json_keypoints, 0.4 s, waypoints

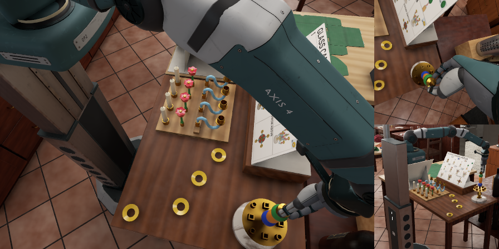R 648 -254 293, -50 -32 -80, 69 42 -59, 20, tips 15 27 124, 21 65 124, 3 60 127. Base. Camera 476 -379 799, -15 50 -86, 98 21 -5
{"arm": {"points": [708.3, -215.5, 389.0, 634.4, -262.4, 304.5, 662.1, -245.7, 280.6], "thumb": [14.8, 26.9, 124.1], "index": [21.3, 64.8, 124.0], "middle": [3.0, 59.6, 127.3]}, "base": [0.0, 0.0, 0.000]}

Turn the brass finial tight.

{"arm": {"points": [717.0, -248.1, 387.7, 635.2, -255.7, 299.4, 655.3, -253.8, 284.2], "thumb": [19.0, 55.0, 114.1], "index": [20.3, 52.9, 120.8], "middle": [4.7, 43.6, 119.8]}}
